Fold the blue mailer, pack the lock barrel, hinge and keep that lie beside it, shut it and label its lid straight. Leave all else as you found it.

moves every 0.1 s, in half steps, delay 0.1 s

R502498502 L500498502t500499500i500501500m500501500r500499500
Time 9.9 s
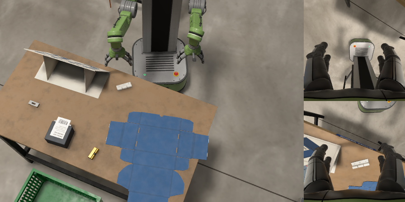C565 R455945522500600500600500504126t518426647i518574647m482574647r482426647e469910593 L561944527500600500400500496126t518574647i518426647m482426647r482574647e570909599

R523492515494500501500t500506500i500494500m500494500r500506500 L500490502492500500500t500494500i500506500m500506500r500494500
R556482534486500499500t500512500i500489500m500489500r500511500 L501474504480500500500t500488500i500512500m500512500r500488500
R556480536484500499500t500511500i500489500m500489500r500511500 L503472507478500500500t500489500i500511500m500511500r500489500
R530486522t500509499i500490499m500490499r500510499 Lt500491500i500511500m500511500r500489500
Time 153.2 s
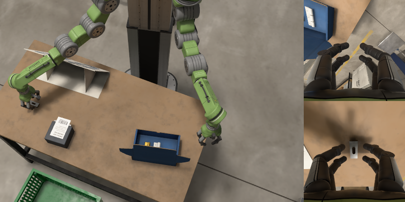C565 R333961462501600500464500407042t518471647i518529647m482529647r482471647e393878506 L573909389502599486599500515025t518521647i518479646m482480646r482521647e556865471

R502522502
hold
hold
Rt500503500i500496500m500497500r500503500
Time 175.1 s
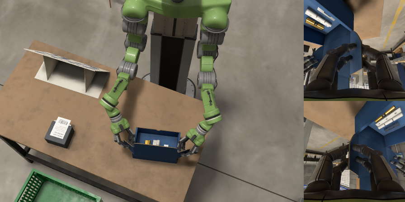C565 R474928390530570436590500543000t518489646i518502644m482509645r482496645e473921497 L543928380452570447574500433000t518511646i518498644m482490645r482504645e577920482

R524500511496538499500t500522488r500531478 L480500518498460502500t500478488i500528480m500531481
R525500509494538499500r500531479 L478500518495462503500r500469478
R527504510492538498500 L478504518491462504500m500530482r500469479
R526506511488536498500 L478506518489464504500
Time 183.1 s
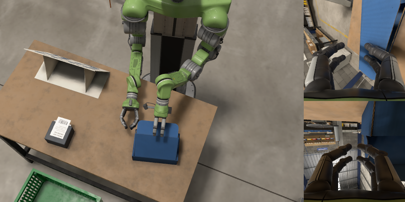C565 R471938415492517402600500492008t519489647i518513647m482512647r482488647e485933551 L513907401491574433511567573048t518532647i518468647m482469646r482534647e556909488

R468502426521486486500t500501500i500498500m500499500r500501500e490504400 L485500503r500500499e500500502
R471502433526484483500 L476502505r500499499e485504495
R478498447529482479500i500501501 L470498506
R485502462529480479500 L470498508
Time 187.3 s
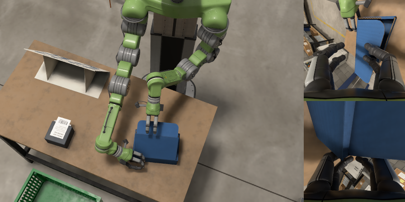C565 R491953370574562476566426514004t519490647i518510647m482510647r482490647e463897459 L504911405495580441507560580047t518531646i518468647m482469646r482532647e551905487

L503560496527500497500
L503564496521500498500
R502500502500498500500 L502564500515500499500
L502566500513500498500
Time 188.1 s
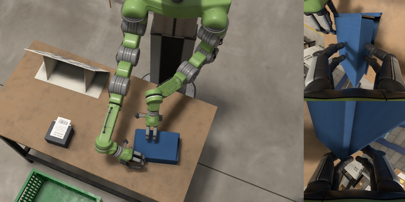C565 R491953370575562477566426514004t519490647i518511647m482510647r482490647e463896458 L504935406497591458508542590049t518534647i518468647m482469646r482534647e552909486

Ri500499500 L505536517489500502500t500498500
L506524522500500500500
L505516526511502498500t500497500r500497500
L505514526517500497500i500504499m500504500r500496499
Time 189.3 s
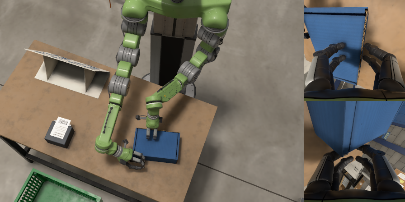C565 R491953370575562476566426514003t519490647i518510647m482510647r482490647e463896458 L505948413498597474509526596047t518532647i518469646m482469647r482531646e554910486

Li500501500
hold
Li500501500m500502500
hold
L502510502
Li500500501
hold
R502500500
Lm500502500
R482490498 L505492505500500500500
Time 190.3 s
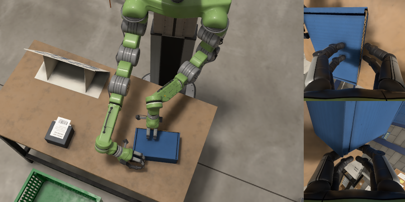C565 R491953370575562476566426514003t519490647i518510647m482510647r482490647e463896458 L505948413497597474509526596047t518532647i518469646m482468646r482531646e554910486

R446474495497502504500 L514458511492500500500i500499501
R415458497493502507500 L527434516481500502500m500500501e521504529
R406454509490502510500 L546436524473500503500m500499500e539522547
R414458530489504512500e469516534 L560452528469500502500i500500499m500498500e546538554
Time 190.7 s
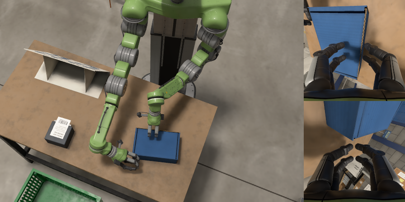C565 R478949369573563474568428516003t519490647i518510647m482510647r482490647e456892458 L508940415496594466508534594048t518532647i518468647m482469647r482531646e558912493

R431462547491506514500e485544554 L562460527469500502500e548538557
R448470563492506517500 L555470521473500501500
R463470580494506521500 L534482513484500501500
R475472595493508523500
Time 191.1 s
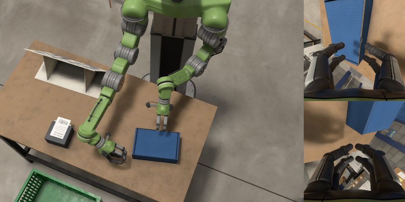C565 R464941378564569466576438517003t519490647i518510647m482510647r482490647e455903472 L519932420495585448508552585048t518532647i518468646m482468647r482531646e567918503

R479472604493510523500
R482474596496508522500 L502498500
R492484560
R500494522501500504500
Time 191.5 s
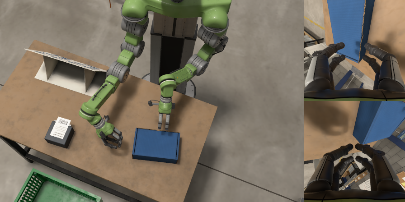C565 R458936397549576458586452514003t519490647i518510647m482510647r482490647e461911489 L520932420495585447508553584048t518532647i518468646m482468647r482531646e567918503

hold
hold
hold
hold
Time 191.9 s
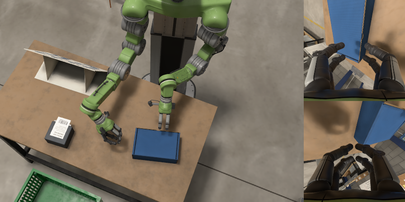C565 R458936398549577459587452514003t519490647i518510647m482510647r482490647e461911489 L520932419495585447508553584048t518532647i518468646m482468647r482531646e567918503

L501496506
hold
hold
hold
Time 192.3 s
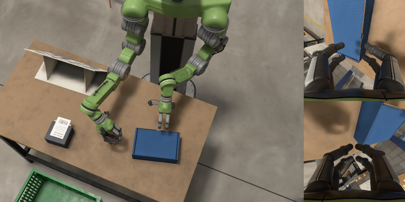C565 R458936398549577459587452514003t519490647i518510647m482510647r482490647e461911489 L520932420495585447508553584048t518532647i518468646m482468647r482531646e567918503

R523502517506504511500
R544502533512510521500
R558502545515514528500
R558502545516516530500
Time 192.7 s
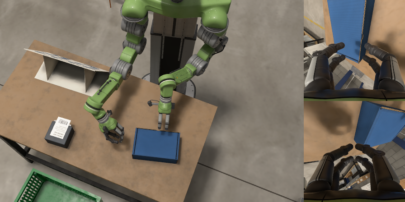C565 R463936402540583461591460508003t519490647i518510647m482510647r482490647e467913494 L519932420495585447508553584048t518532647i518468646m482468647r482531646e567918503

R557502542517514528500
R555502540517514528500
R553504541517514528500
R551504539517514526500
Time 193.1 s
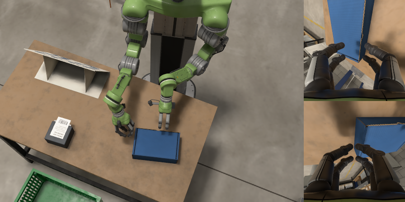C565 R474937411518593468598479494003t519490647i518510647m482510647r482490647e477913500 L520932420495585447508553584048t518532647i518468646m482468647r482531646e567918503

R533502527511510517500
hold
hold
hold
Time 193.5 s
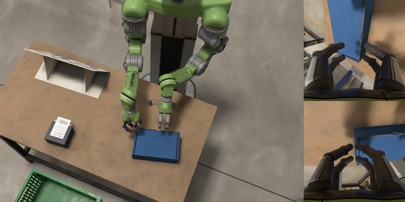C565 R479938415507596472599490488003t519490647i518510647m482510647r482490647e480912501 L520932420495585447508553584048t518532647i518468646m482468647r482531646e567918503

hold
hold
B499497495
B495486481
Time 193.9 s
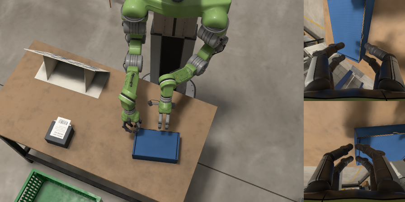C565 R479938415507596473599489488003t519490647i518510647m482510647r482490647e479912501 L520932420495585447508553584048t518532647i518468646m482468647r482531646e566918503

L499498504 B490473462
B486463448
B485460444
B487464450
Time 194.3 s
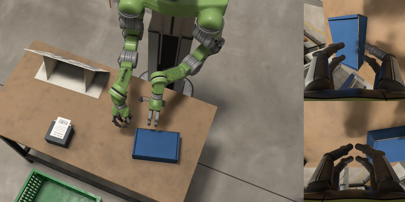C565 R455938428504596472597490477003t519490647i518510647m482510647r482490647e462912516 L496932428489585448517553583048t518532647i518468646m482468647r482531646e549918506

B491475466
hold
hold
hold
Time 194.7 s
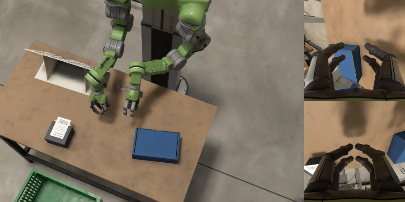C565 R436938441502596471594488469003t519490647i518510647m482510647r482490647e455912523 L477931437485584448524554581048t518532647i518468646m482468647r482531646e541918508

R505500497
R491500506500500500500
hold
hold
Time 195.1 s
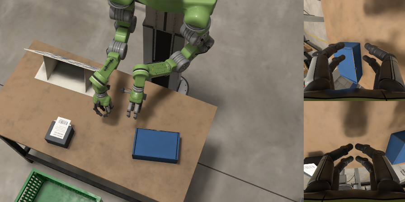C565 R438938439501596472595490469003t519490647i518510647m482510647r482490647e455912523 L479932435485585449524553581048t518532647i518468646m482468647r482531646e541918508

hold
hold
R487464491495500503500 L483496505495512505500t500498500i500501500m500501500r500499500
R466426487491500504500 L457494512490526510500t500493500i500506500m500507500r500494500
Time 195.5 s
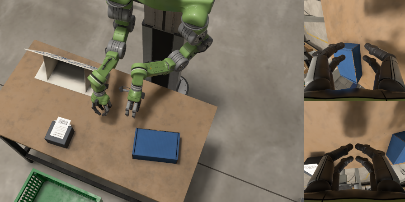C565 R437938439501596472595490469003t519490647i518510647m482510647r482490647e454911523 L478932436484584449524554581048t518532647i518468646m482468647r482531646e541918508

R454406485487500503500 L444492515487532514500t500492500i500507500m500508500r500493500
R454408487487500503500 L444492515487534514500t500493498i500510498m500511498r500490498
R456410485487500505500e475466471 L446492516485534513500t500498500i500501500m500501500r500499500e504510503
R457408483487500505500 L446494514485534515500t500497500i500503500m500503500r500496500
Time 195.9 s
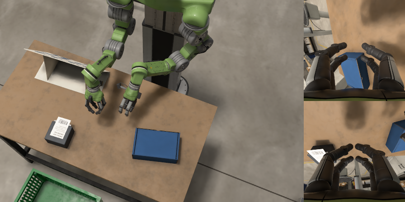C565 R428919435499593464595490470003t519490647i518510647m482510647r482490647e450903517 L466930438466578447536563569031t518523646i518477645m482477646r482523646e542922510

R458408483487500505500 L446494514487532516500t500495499i500507499m500508498r500493499
R457408483487500505500 L446494514487532514500t500484494i500523492m500523491r500477492
R457410483487500505500 L444492513487534514500t500500501i500501501m500500501r500500501
R460416486489500506500 L444494513487534516500
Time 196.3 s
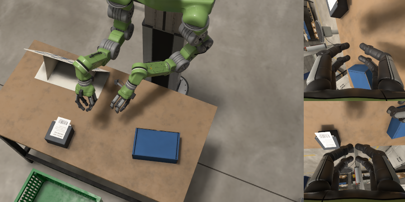C565 R419901431496590456595490471003t519490647i518510647m482510647r482490647e444893512 L454929441447569450544573553008t518513643i518489642m482490642r482510642e542925510

R475444493491500504500 L447494512487534516500
L447494512487532514500
R502496502 L447492512487532514500
L443494509487534516500
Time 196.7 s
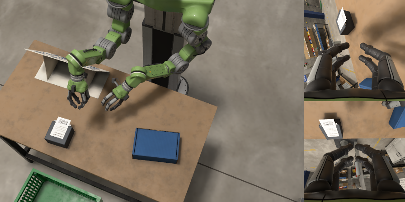C565 R414892429494587451596491472003t519490647i518510647m482510647r482490647e442890510 L442928443430559458547581535025t518521647i518480646m482479647r482521647e540927509

Re498508491 L437496497487534516500e492504490
L428496483487530516500
L425496458491520514500
L425498436493512513500
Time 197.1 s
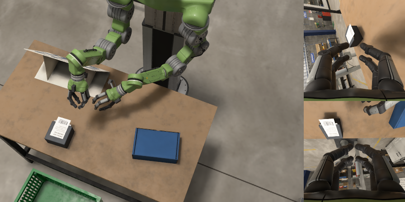C565 R414891429494587451596491472003t519490647i518510647m482510647r482490647e442891509 L427926442417547470544588517026t518521647i518479647m482479647r482521647e534926503

L430500423496506511500
L433500419496502509500
L435500417498500510500
L438500422498498508500
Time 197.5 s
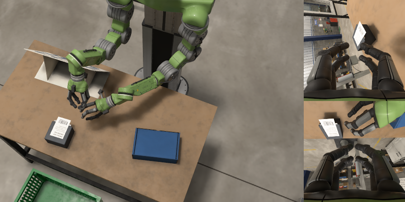C565 R414892429494587451596491472003t519490647i518510647m482510647r482490647e442891510 L412927425413540472538592512026t518521647i518479647m482479647r482521647e522921490

L463500450
L489498482
hold
hold
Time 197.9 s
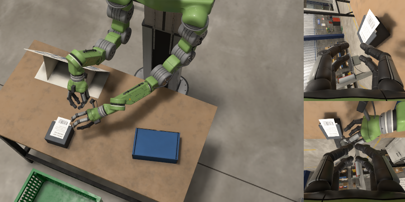C565 R414892429494587451596491472003t519490647i518510647m482510647r482490647e442891510 L405927416412538472536592512026t518521647i518479647m482479647r482521647e517918485

L502498502500500502500
hold
R500500500
R500500500
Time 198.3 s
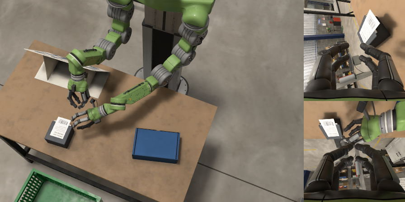C565 R414892429494587451596491472003t519490647i518510647m482510647r482490647e442891510 L405927417412537471535593512026t518521647i518479647m482479647r482521647e517918485

L504498501
hold
hold
hold
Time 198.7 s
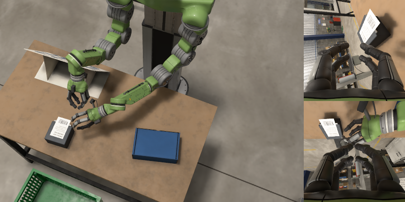C565 R414892429494587451596491472003t519490647i518510647m482510647r482490647e442891510 L405927417412537471535593512026t518521647i518479647m482479647r482521647e517918485

L491524533496500511500t500498500i500501500m500501500r500499500
L481552563491500525500t500492497i500509497m500510497r500490497
L477572581490500531500t500497500i500502500m500502500r500498500
L478564579490502531500t500495498i500506498m500506498r500494498
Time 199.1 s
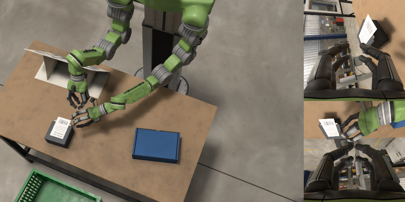C565 R414892429494587451596491472003t519490647i518510647m482510647r482490647e442891509 L402933424408527470526596508017t518516646i518484645m482484646r482516645e520926492

L481560562492502527500t500490497i500514495m500514495r500486495
L486554540493500525500t500499500i500501500m500501500r500499500
L486550528493500523500t500505502i500495502m500495502r500505502
L479542514494500517500i500491504
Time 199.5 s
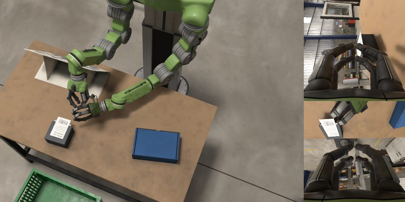C565 R414892429494587451596491472003t519490647i518510647m482510647r482490647e442891509 L398945435405508470508600503006t518512645i518490644m482490644r482510644e521935497

L465528499496500511500t500503501m500495502r500505502
L459514490496500507500
L464506489
L475500493
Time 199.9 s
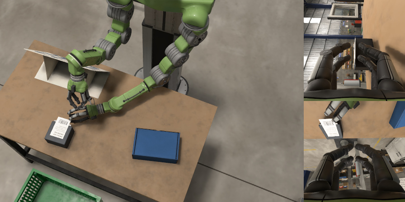C565 R414892429494587451596491472003t519490647i518510647m482510647r482490647e442891509 L390950435405500470500600500018t518517646i518483647m482483647r482517647e513932493

L490500498
hold
Li500501500m500501500r500499500
Lt500495500i500505500m500505500r500495500
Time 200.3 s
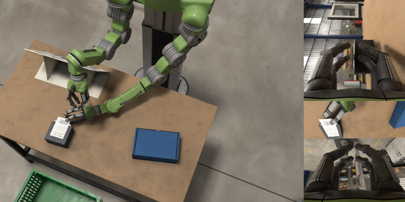C565 R414892429494587451596491472003t519490647i518510647m482510647r482490647e442891509 L388950434405500470500600500018t518517646i518483647m482483647r482517647e511930492

hold
Lt500495500i500506500m500505500r500495500
Lt500495500i500506500m500505500r500495500
Lt500495500i500506500m500505500r500495500
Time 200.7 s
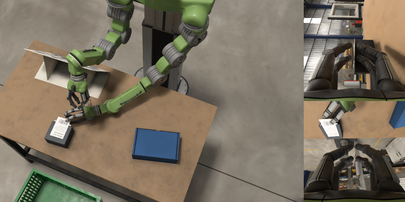C565 R414892429494587451596491472003t519490647i518510647m482510647r482490647e442891509 L388951434405500470500600500007t518511646i518489647m482488647r482512647e511930492

Lt500495500i500506500m500506500r500495500
Lt500495500i500505500m500506500r500494500
Lt500496498i500507497m500507497r500493497
Lt500488494i500518490m500518491r500482491
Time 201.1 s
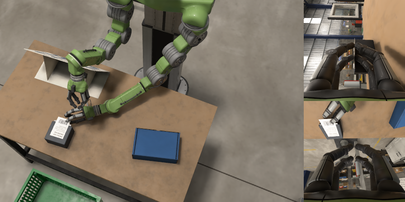C565 R414892429494587451596491472003t519490647i518510647m482510647r482490647e442891509 L388951434405500470500600500000t518506647i518493648m482493648r482507647e511930492

Lt500496498i500508496m500507496r500493496
Lt500498499i500505498m500504498r500496498
L504496501500498500500i500504498m500504498r500496498
hold
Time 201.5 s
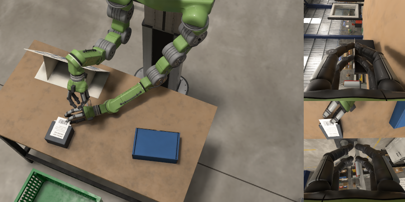C565 R414892429494587451596491472003t519490647i518510647m482510647r482490647e442891509 L388950434405500470500600500000t518507647i518494647m482494647r482507647e511930492

hold
R509502498 L504496501t500498499i500504498
R535518481504500493500 L505482503
R565536462509500484500 L507464504500502498500
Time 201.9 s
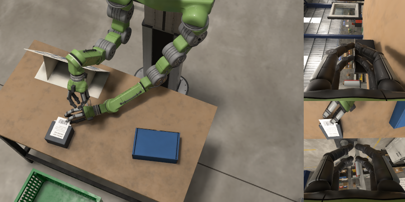C565 R414892428494587451595490472003t519490647i518510647m482510647r482490647e443891509 L388950434405500469500600500000t518507647i518494647m482494647r482507647e511930493

R576542456510500482500 L509452504501502496500
R573538460508502483500 L511444504503500495500
R572540459508502483500 L517440508503500495500
R576544456508500481500 L529438510502500492500
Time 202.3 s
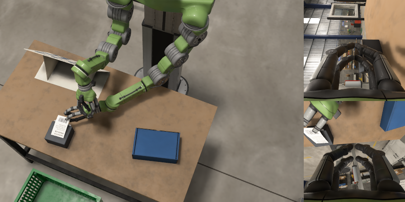C565 R429901420505590458593481470003t519490647i518510647m482510647r482490647e447891504 L389940434405503470503600501000t518507647i518494647m482494646r482507646e515931494

R581548453508500479500 L550452514
R583548452508500479500 L577472522501498496500
R584548450508500479500 L596490530
R584548450508500479500 L601494533
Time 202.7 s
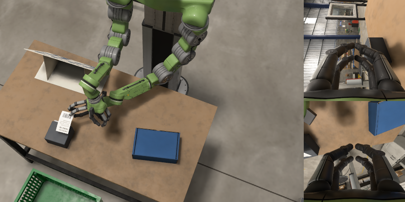C565 R446911410518592464590470468003t519490647i518510647m482510647r482490647e451891497 L401933438405508469508600502000t518507646i518494647m482494646r482507646e527935501

R584548450508500479500 L600496532
R581548451508500479500e517506458 L600496532
R581548451506500479500 L600496518502500502500
R581548451506500479500 L601496496501498504500
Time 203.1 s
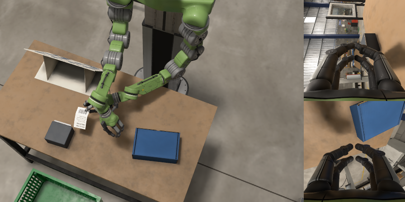C565 R463922400531591471585460465003t519490647i518510647m482510647r482490647e454891489 L421932444405508469508600502000t518507646i518494647m482494646r482507646e544940511

R580548449506502479500 L602496478501496504500
R582550449508502479500 L604500470502494502500
R563538462506502483500 L604498468502494502500
R532518482 L604498470501494504500
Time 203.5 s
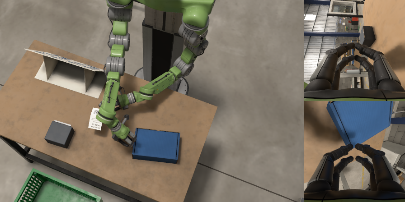C565 R480932390544587478578451461003t519490647i518510647m482510647r482490647e458888480 L443932440406507466506600504000t518507646i518494647m482494646r482507646e554942518

L602498472501494504500
L602498472502494502500
L602496470502494502500t500498498
L602498468502492502500
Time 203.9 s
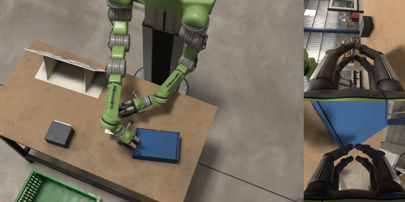C565 R483933388546586477577449461003t519490647i518510647m482510647r482490647e458888480 L464932434408507462505600506000t518507646i518494647m482494646r482507646e558942525

L602498468502492502500
L602500468502494502500t500498499i500503498
L604498470500494502500
L604498470500492502500
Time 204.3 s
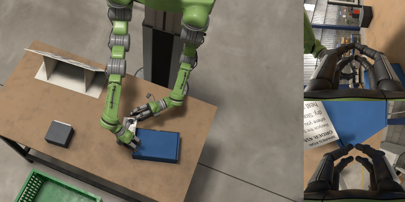C565 R482933388546586477577449461003t519490647i518510647m482510647r482490647e458888480 L485932427409506458503600507000t518507646i518494646m482494646r482507646e557942528

L602498470502492502500
L602498468502494502500
L587498452502494502500
L557502430504496503500
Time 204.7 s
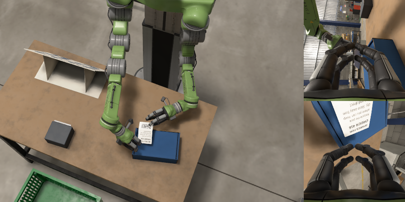C565 R482933388546586477577449461003t519490647i518510647m482510647r482490647e458888480 L506932421412506454502600509000t518507646i518494646m482494646r482507646e555942524

L528502432
L512500462
hold
hold
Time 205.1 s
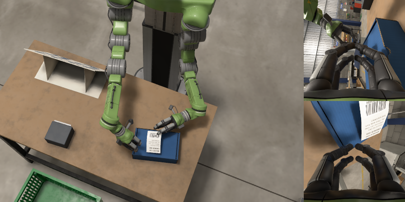C565 R483934388546586477577449461003t519490647i518510647m482510647r482490647e458888480 L512932410412506453501599510000t518507646i518494646m482494646r482507646e557942515

hold
hold
L498500502
R498500502 L494500501
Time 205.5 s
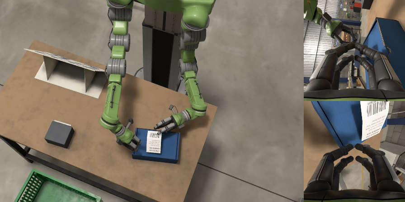C565 R483933388546586477577449461003t519490647i518510647m482510647r482490647e458888480 L512932410412506453501599510000t518507646i518494646m482494646r482507646e557942515

R497498504 L494500501i500504499
hold
hold
hold
